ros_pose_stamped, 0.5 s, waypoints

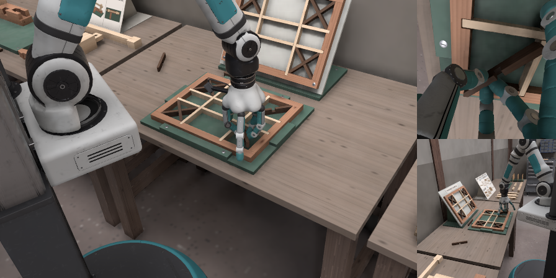R 448 -65 54, -2 -5 -100, 92 -39 0, 5, tips 0 -10 146, 90 -29 145, 6 9 146, -7 9 146, -89 -29 145. Base. Camera -15 -822 769, 33 70 -63, 87 -48 -8
pose: {position: {x: 0.4478, y: -0.0650, z: 0.0544}, orientation: {x: 0.833, y: 0.552, z: -0.023, w: 0.015}}
gripper: {position: 0.0053}
thumb: {thumb_x: 0.0000, thumb_y: -0.0101, thumb_z: 0.1459}
index: {index_x: 0.0895, index_y: -0.0290, index_z: 0.1454}
middle: {middle_x: 0.0060, middle_y: 0.0088, middle_z: 0.1465}
ring: {ring_x: -0.0065, ring_y: 0.0090, ring_z: 0.1459}
little: {little_x: -0.0892, little_y: -0.0291, little_z: 0.1448}
base: {forward: 0.0000, left: 0.0000, turn_left: 0.000}

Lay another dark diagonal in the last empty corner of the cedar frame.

pose: {position: {x: 0.4490, y: -0.0622, z: 0.0472}, orientation: {x: 0.834, y: 0.552, z: -0.011, w: 0.005}}
gripper: {position: 0.0000}
thumb: {thumb_x: 0.0000, thumb_y: 0.0090, thumb_z: 0.1327}
index: {index_x: 0.0901, index_y: -0.0292, index_z: 0.1449}
middle: {middle_x: -0.0030, middle_y: -0.0092, middle_z: 0.1345}
ring: {ring_x: 0.0026, ring_y: -0.0058, ring_z: 0.1356}
little: {little_x: -0.0898, little_y: -0.0292, little_z: 0.1445}
